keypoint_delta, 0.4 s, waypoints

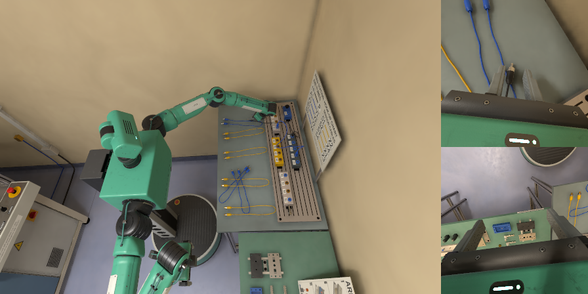R -229 925 97, 0 100 0, 0 0 100, 110. L 74 1252 1075, -56 73 39, 56 -1 83, 32. Base. Camera 1298, -10 83 55, 99 12 0

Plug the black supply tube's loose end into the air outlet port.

R500500500 L486522501520516491517515493 B500500500
